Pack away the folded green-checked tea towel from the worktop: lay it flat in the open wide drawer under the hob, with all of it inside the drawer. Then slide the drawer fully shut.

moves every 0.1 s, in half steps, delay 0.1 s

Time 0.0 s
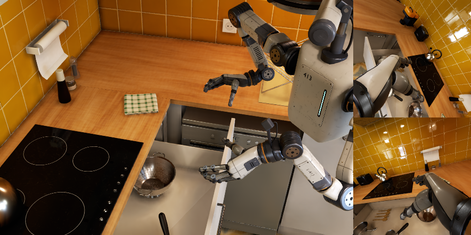C539 R543741593443551436419472551096t515488623i521606624m504606625r487607622l472604602e563672633 L527707472430532565557469576096t515512623i521394624m504394625r487393622l472396602e622734458

hold
Rt507504501i500503499m500501500
Rt537527501i501509496m500509499r500504499
Rt558557487i503525486m500522495r499513495l497504497
Rt550582467i505530479m500539482r497528485l494509493
Rt510587453i505527478m500535479r496531480l490516486
Rt485561464i503516485r496521484l491516485
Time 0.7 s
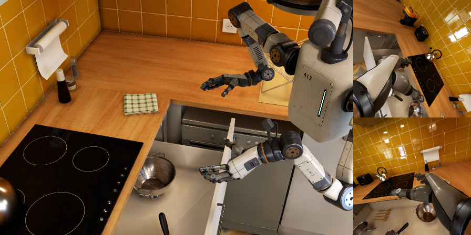C539 R543741593443551436419472551073t575541612i524627613m504631619r486621616l470607601e563672633 L527707472430532565556469576096t515512623i521394624m504394625r487393622l472396602e622734458

Rm501509492r498511489l494511489
Rt489510495l497505494
Rt492504499l498503496
Ri500501498l499503496
Rt497502499l499502497e492500497
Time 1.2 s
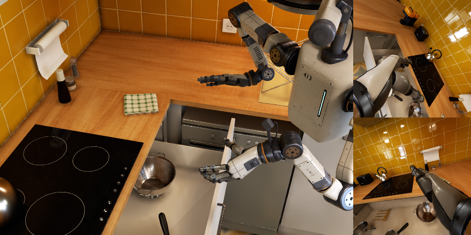C539 R543741593442551436419472551031t559602576i527643598m505654602r483645597l461621588e563672633 L527707472430532565556469576096t515512623i521394624m504394625r487393622l472396602e622734458

Rl500502497
Ri500500499l500501499e489504494
Ri500500499l500502497
Rt501500500e489504494
R493498503502500499500i500501499
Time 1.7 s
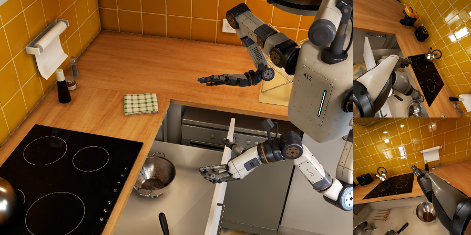C539 R543741593443551436419472551028t556604575i526640602m505654602r483645597l460622586e561672632 L527707472430532564556469576096t515512623i521394624m504394625r487393622l472396602e622734458

R486500508504500498500i500504495
R474498516505500497500
R464496523508500494500t499501500
R452494531511500491500
R441494538513500490500
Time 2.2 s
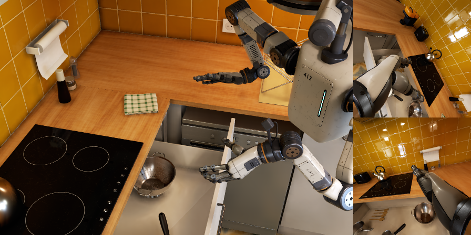C539 R538741596444556438418472549028t557603575i526640601m505654602r483645597l461621587e559666630 L527707472430532564556469576096t515512623i521394624m504394625r487393622l472396602e622734458

R430494543517500488500i501503496
R421494549518500487500e490440465
R417492554520500486500e480450456
R414492553519498485500e481460458
R412492554519498485500i500503496e486468465
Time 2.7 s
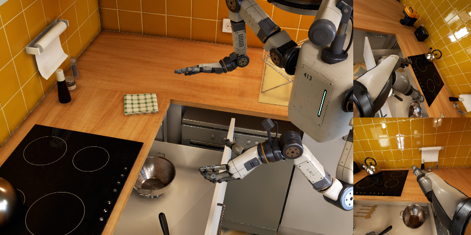C539 R518741609453571448414475544028t555604574i527640601m505654602r483645597l461621587e557650621 L527707472430532564556469576096t515512623i521394624m504394625r487393622l472396602e622734458

R417490554520498486500e495478480
R421482554522496486500
R427474556523494487500
R435466554525494488500
R441456554526492490500e485488472
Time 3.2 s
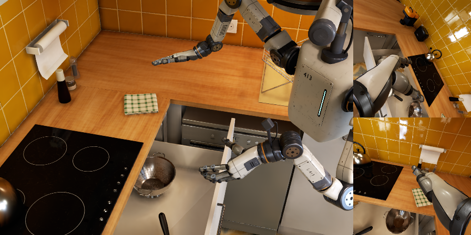C539 R496738625466586461409480535028t556604574i526640601m505654602r483645597l461621587e555644615 L527707472430532564556469576096t515512623i521394624m504394625r487393622l472396602e622734458

R450446554527490492500e482488466
R456440553529490491500e481490464
R462434551529490491500e480492465
R467432548529488491500e480498470
R472438544525488493500e481504478
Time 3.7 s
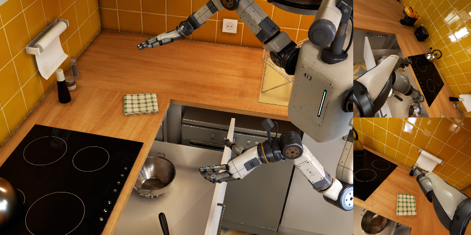C539 R483723641478596482404482521028t556604574i526640601m505654602r483645597l461621587e550642606 L527707472430532564556469576096t515512623i521394624m504394625r487393622l472396602e622734458

R476448538522490494500e483510488
R481458531518492496500e489510494
R487468524512494497500
R490478516507496497500
R493488510505498497500
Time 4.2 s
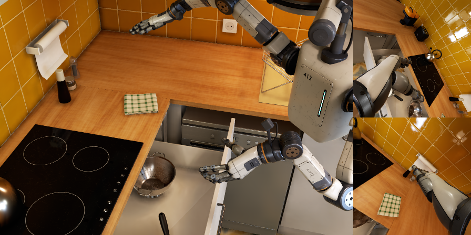C539 R478709652485599499402485509028t556604574i526640601m505654602r483645597l461621587e546644603 L527707472430532564556469576096t515512623i521394624m504394625r487393622l472396602e622734458

R498496505
hold
hold
hold
R500502500 L500502500
R500508500e500508500 L500508500e500508500
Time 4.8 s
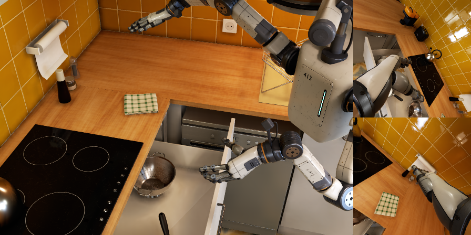C539 R477708653486599501401486508028t556604574i526640601m505654602r483645597l461621587e546645603 L527707472430532565556469576096t515512623i521394624m504394625r487393622l472396602e622734458

R500516500e500518500 L500518500e500518500
R500524500e499526498 L500526500e500526500
R500532500e499532498 L500530500e500532500
R500540500e500538500 L500538500e500538500
R500546500e501542502 L500546500e503542501
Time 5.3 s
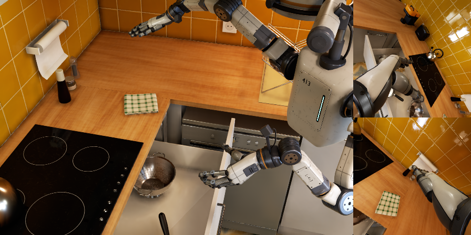C539 R477715653486599501401486508028t556604574i526640601m505654602r483645597l461621587e545650603 L527713472430532564556469576096t515512623i521394624m504394625r487393622l472396602e622739458

R500552500e499544503 L500552500e506546504
R500546500e501542502 L500546500e503542503
R499538498e500538500 L500538500e500540500
R499536498e500538500 L500538500e499538498
R500538500e500540500 L500540500e500540500
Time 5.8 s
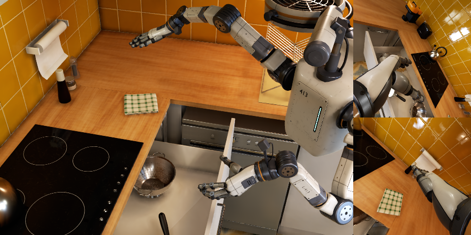C539 R477727653486599501401486508028t556604574i526640601m505654602r483645597l461621587e545662603 L527726472430532564556469576096t515512623i521394624m504394625r487393622l472396602e623751459

R500542500e500542500 L500542500e500540500
R500544500e500542500 L500542500e500542500
R500540500e500542500 L500540500e498542501
R500540500e500542500 L500542500e500542500
R500540500e500540500 L500540500e499540498
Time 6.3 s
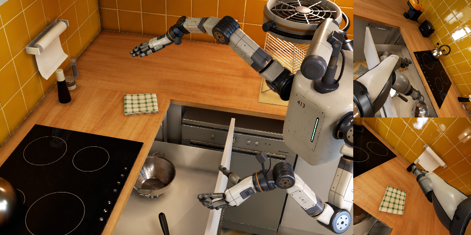C539 R477739653486599501401486508028t556604574i526640601m505654602r483645597l461621587e545673603 L527737472430532565556469576096t515512623i521394624m504394625r487393622l472396602e623763459

R500542500e500540500 L500542500e500540500
R500540500e500540500 L500540500e500540500
R500538500e500540500 L500538500e498540501
R500540500e500540500 L500540500e500540500
R500540500e500540500 L500540500e500540500
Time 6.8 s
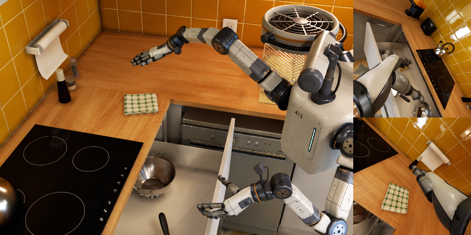C539 R477750653486599501401486508028t556604574i526640601m505654602r483645597l461621587e545684603 L527749472430532565556469576096t515512623i521394624m504394625r487393622l472396602e623774459

R500538500e500540500 L500538500e499540498
R500540500e500542500 L500540500e499540498
R500540500e500542500 L500542500e500540500
R500542500e500542500 L500542500e501542502
R500540500e500540500 L500540500e498540501
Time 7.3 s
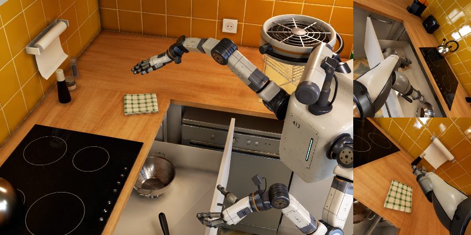C539 R477761653486599501401486508028t556604574i526640601m505654602r483645597l461621587e545696603 L527760472430532565557469576096t515512623i521394624m504394625r487393622l472396602e623785458

R500542500e500542500 L500542500e500542500
R500542500e500542500 L500542500e500542500
R500542500e500542500 L500540500e500540500
R500540500e500540500 L500540500e500538500
R500540500e500540500 L500540500e500540500
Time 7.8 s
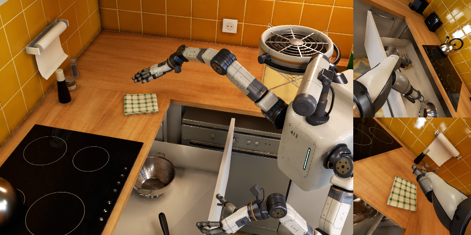C539 R477773653486599501401486508028t556604574i526640601m505654602r483645597l461621587e545707603 L527771472430532565556469576096t515512623i521394624m504394625r487393622l472396602e623797459

R500540500e500540500 L500540500e500540500
R500536500e500540500 L500536500e497538499
R500528500e501536497 L500528500e494534496
R500518500e501528497 L500520500e494526496
R500512500e499516498 L500512500e497514499
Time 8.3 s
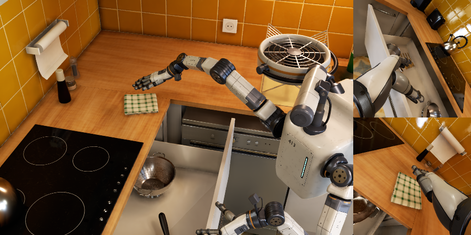C539 R477782653486599501401486508028t556604574i526640601m505654602r483645597l461621587e545718603 L527781472430532565556469576096t515512623i521394624m504394625r487393622l472396602e622807458

hold
hold
hold
hold
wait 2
Re491508491
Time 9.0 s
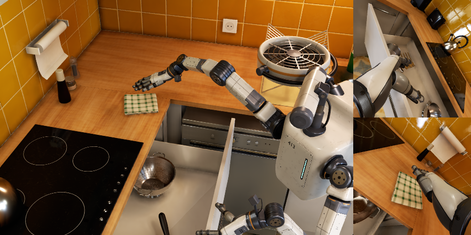C539 R477783653486599501401486508028t556604574i526640601m505654602r483645597l461621587e545720602 L527782472430532565556469576096t515512623i521394624m504394625r487393622l472396602e622809458

R500502500e484512485
R493506494e485512487
R482512490499500503500e488514492
R466524483497502503500
R451536474495506504500
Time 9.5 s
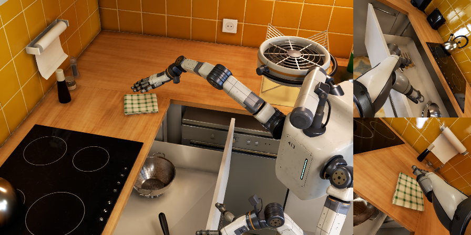C539 R474785652485599501402485509028t556604574i526640601m505654602r483645597l461621587e542723600 L527782472430532564556469576096t515512623i521394624m504394625r487393622l472396602e622809458

R442544469496506506500
R439546468497506508500
R445544472496506506500
R459546477496504506500
R474548488
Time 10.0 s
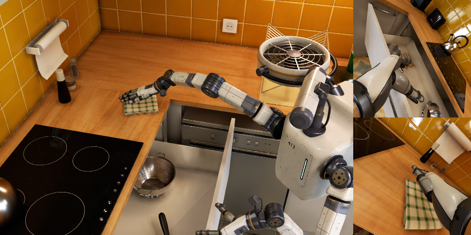C539 R459797644480598499403481514028t556604574i526640601m505654602r483645597l461621587e537732599 L527782472430532564556469576096t515512623i521394624m504394625r487393622l472396602e622809458

R489548496
R498538501500502500500
R503526501
R509514505500498500500
R522504514499496498500
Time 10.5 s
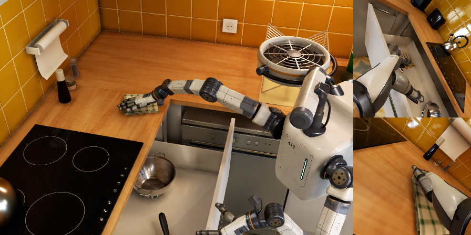C539 R457807643479598499403480515028t556604574i526640601m505654602r483645597l461621587e535739601 L527782472430532565556469576096t515512623i521394624m504394625r487393622l472396602e622809458

R534496522500496496500
R544494528501494493500e509486511
R550494532500494491500
R551494534498494492500
R550494532499494494500
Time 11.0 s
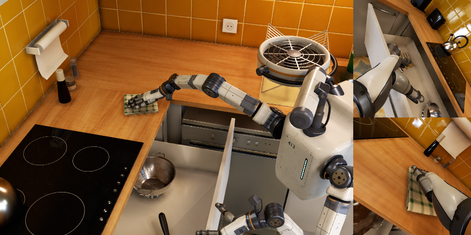C539 R468806650485599497402485510028t556604574i526640601m505654602r483645597l461621587e538736605 L527782472430532565557469576096t515512623i521394624m504394625r487393622l472396602e622809458

R549494530501494493500
R544494528501494493500
R535496524499494494500e507502510
R523490516500496496500
R510476507
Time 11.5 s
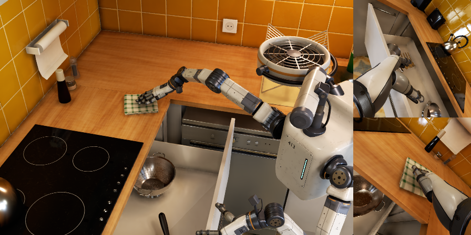C539 R480804657490599496401491505028t556604574i526640601m505654602r483645597l461621587e542734609 L527782472430532565556469576096t515512623i521394624m504394625r487393622l472396602e622809458

R504462500501502502500
R509454500501504506500
R517456503501504517500
R528462507503508525500e529450496
R535468508504512529500e534450498
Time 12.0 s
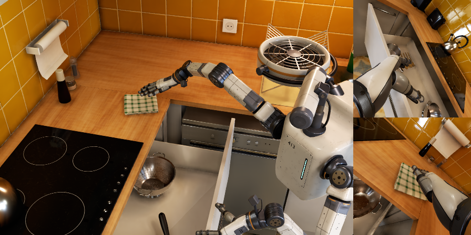C539 R483794658481598497402481507028t556604574i526640601m505654602r483645597l461621587e545726608 L527782472430532565556469576096t515512623i521394624m504394625r487393622l472396602e622809458

R536470507505512531500e539454504
R536472507506512532500e539460508
R536472507508512532500
R536474506507512530500
R536474506507510530500e513488499
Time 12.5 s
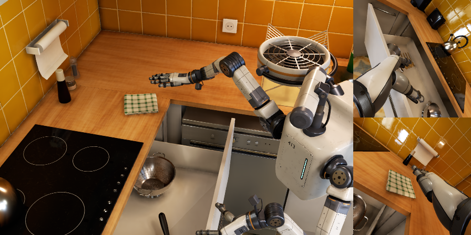C539 R492785660452588507414452516028t556604574i526640601m505654602r483645597l461621587e555714609 L527782472430532565557469576096t515512623i521394624m504394625r487393622l472396602e622809458

R531478505508510527500e498496492
R520484504508508518500e494500492
R512490501505504511500e496500495
hold
hold
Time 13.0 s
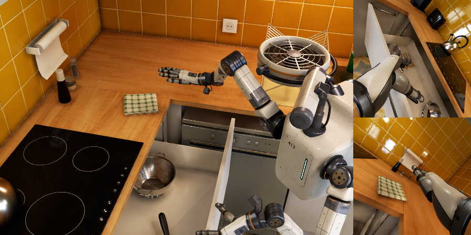C539 R497780661437576516426435519028t556604574i526640601m505654602r483645597l461621587e556712608 L527782472430532565556469576096t515512623i521394624m504394625r487393622l472396602e622809458

hold
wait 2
Re484508490
Re475512483
Re475512485
R489506496498500496500
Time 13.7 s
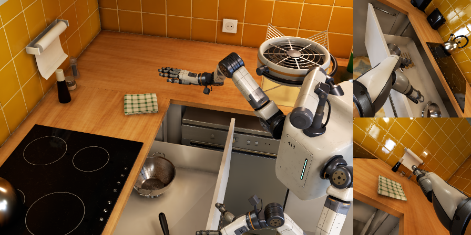C539 R497780661438577516426436519028t556604574i526640601m505654602r483645597l461621587e553713606 L527782472430532564556469576096t515512623i521394624m504394625r487393622l472396602e622809458

R474514488497498493500
R454522477496496486500
R437528469493496481500
R429532465492496477500
R426534464492494477500e475518483
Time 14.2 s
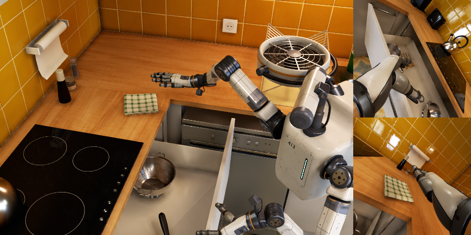C539 R488785657445583511419444519028t556604574i526640601m505654602r483645597l461621587e549715603 L527782472430532564556469576096t515512623i521394624m504394625r487393622l472396602e622809458

R426534464492494477500e471526485
R426536464492496477500e477528493
R425536462494496477500e483530506
R426534464494496478500e478538506
R430532466495496480500e466554494
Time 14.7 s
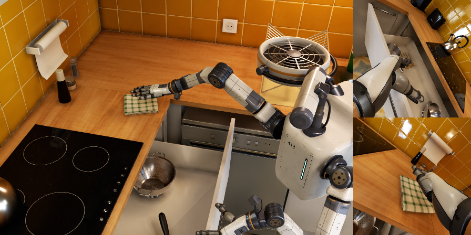C539 R469795646466594503408466518028t556604574i526640601m505654602r483645597l461621587e543722601 L527782472430532564556469576096t515512623i521394624m504394625r487393622l472396602e622809458

R437534469494496483500e461566483
R460540479497498488500
R482542490497498495500
R495540498
R498536501500500500500
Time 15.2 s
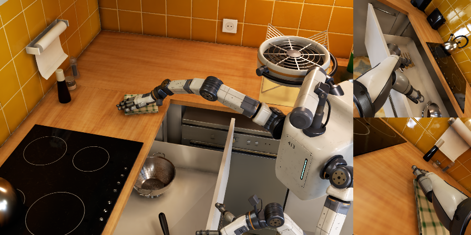C539 R456805640479598499403480516028t556604574i526640601m505654602r483645597l461621587e535737599 L527782472430532564556469576096t515512623i521394624m504394625r487393622l472396602e622809458

R500526500
R503514501l499501498
R512510508499498498500
R525506517497496495500l499500499
R539502526497496493500
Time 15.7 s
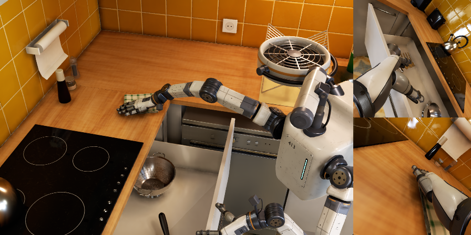C539 R456810640478598500403479515028t556604574i526640601m505654602r483645597l461623585e535739601 L527782472430532565556469576096t515512623i521394624m504394625r487393622l472396602e622809458

R548500533498496490500e509490516
R551500534498496490500l497500499e509490511
R551500534498496492500e509492514
R552500536498496490500l497500499e513492518
R552498536498494490500r499499502l498500498e514494520
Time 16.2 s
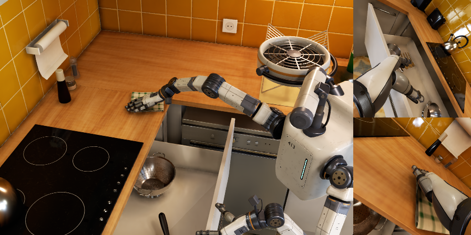C539 R467809648484599498402485510028t556604574i526641601m505654602r483646596l460623585e538736604 L527782472430532565556469576096t515512623i521394624m504394625r487393622l472396602e622809458

R550500532498496492500i500503496m500501499l498501497
R544500528498498492500m500500499l499502496
R532494521498498492500i500503495r498497503l499502495
R518486511i500503495l500503494
R510470507500500500500i500503496l501502497
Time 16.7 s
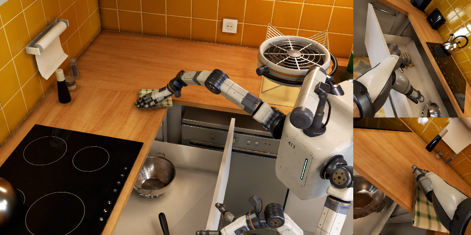C539 R479808655490599497401491506028t556604574i526641600m505653602r483646596l459623585e541734609 L527782472430532565557469576096t515512623i521394624m504394625r487393622l472396602e622809458

R508454503500502504500i500500499l501501498
R517450503500504515500m500500501r501501499
R528458507502506523500i500500499l500501499e530448497
R534464511504508529500i501504495e537450503
R537468509506510532500e543454511
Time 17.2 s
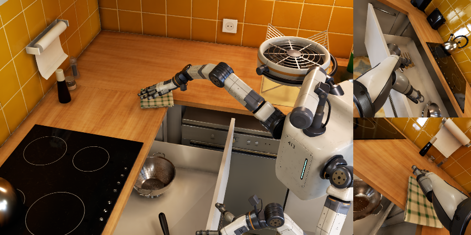C539 R483797656480598498402480509027t556604574i526639602m505654602r482644598l460623585e546724608 L527782472430532565557469576096t515512623i521394624m504394625r487393622l472396602e622809458

R539470508506510532500l500501498
R539472508506508532500m500500499e533474509
R537474509508508532500e516486501
R535472510510510531500l500501498e505492497
R530476508508508527500l500501499e504496500
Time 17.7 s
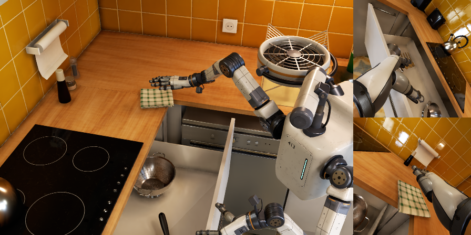C539 R492788658450586506415450515028t556604574i527641600m505653602r482645598l460623586e555715610 L527782472430532565557469576096t515512623i521394624m504394625r487393622l472396602e622809458

R520484506507506519500e506498504
R510492502503504512500m500500501
R504496500l499502498
hold
hold
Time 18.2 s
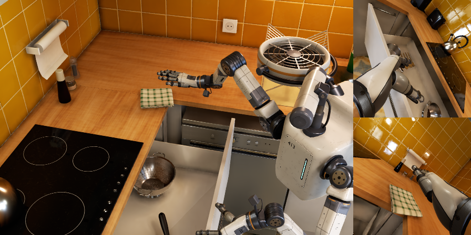C539 R496783660437576514425435516028t556604574i527641600m505654602r482645598l460624585e557714611 L527782472430532565556469576096t515512623i521394624m504394625r487393622l472396602e622809458

Rm500500499
Rt506496502i499500500m500499501
Rt521476515i498491509m499491508r501497503l500501499
Rt519446533i496477518m499478516r502487512l503497504
Rt492420545i496474518m499464519r503480516l506492510
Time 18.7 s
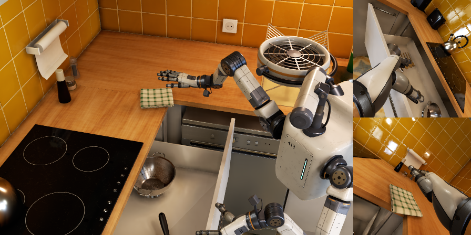C539 R496783660437577513425436516035t569591582i525635606m504648608r483643600l460624584e557714611 L527782472430532565556469576096t515512623i521394624m504394625r487393622l472396602e622809458

Rt447410535i497476514m500466514r504475517l510484515
Rt443435517i498485507l508487511
Rt464464501m500489502r502482507l505493506
Rt489486497r501489504l502497503
Rt493495498l502496503
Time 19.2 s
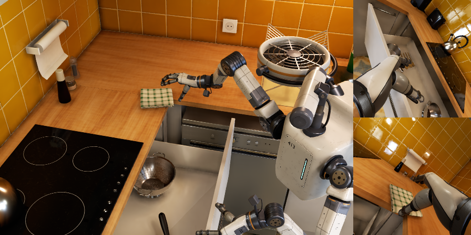C539 R496784660437577513425436516096t521491624i521606624m504608625r487611620l470608600e557714611 L527782472430532565556469576096t515512623i521394624m504394625r487393622l472396602e622809458

hold
Rl501498501
hold
hold
hold
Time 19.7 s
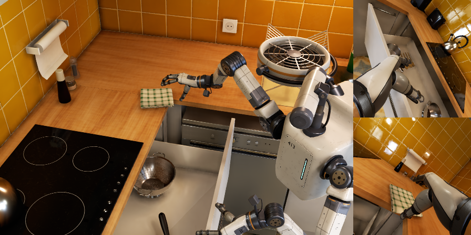C539 R496784660437577513425436516096t515488623i521606624m504607625r488607622l473602604e557714611 L527782472430532565556469576096t515512623i521394624m504394625r487393622l472396602e622809458

hold
hold
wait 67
R500514500502506504500t500501501i500499501m500497501r500498500l499500500
R500530500502512508500t500503501i500497501m500495500r500496500l500499501
R502548499502520514500m500496500
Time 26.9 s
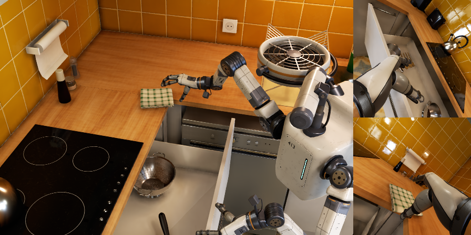C539 R496786660436575516427434518096t515488623i521605624m504605625r488606622l472602603e557714611 L527782472430532565556469576096t515512623i521394624m504394625r487393622l472396602e622809458

R502558499506526517500t500504501i500496501m500496500r500496500l500498501
R500560500508528518500t500506502i501500500m500499500
R496554502508524516500t500513503i500498501m500497501r500495500l500497502
R490538502506514513500t500504500i500502499m500496500l500499501
R482520504504506509500m500495500r500496500l500498501
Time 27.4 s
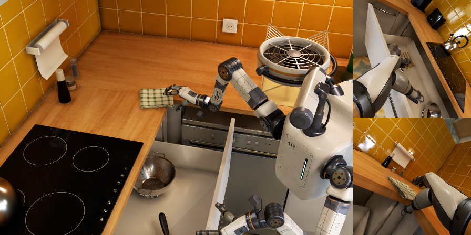C539 R495800661431563534443423528085t515499626i521597627m504600626r488599622l472600605e555726620 L527782472430532565556469576096t515512623i521394624m504394625r487393622l472396602e622809458

R476512505503502507500i500500499m500496500r500497500l500497501
R476508505503500507500t500501499i500498499m500495500r500496500
R478508504503500505500t500504500i500497500
R482506504503500505500t500505500i500496500m500495500r500496500l500496502
R489502501t500505500i500496500m500496500r500496500
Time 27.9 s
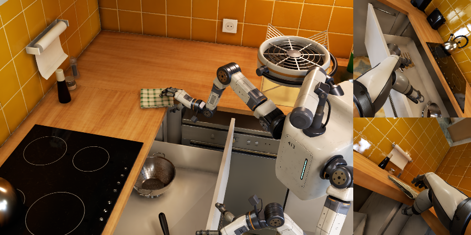C539 R489802662427557537449418526079t515500625i521596626m504593625r488594622l472596606e555734624 L527782472430532565556469576096t515512623i521394624m504394625r487393622l472396602e622809458

Rt500504500m500495500r500495500l501494502
R501498497t500504500i500497500m500496500r500496500l501497501
R504498498t500504500i500496500m500495500r500495500l500495501
R504498498t500504500i500496500m500496500r500496500
Rt500504500i500491500m500495500r500495500l500494500
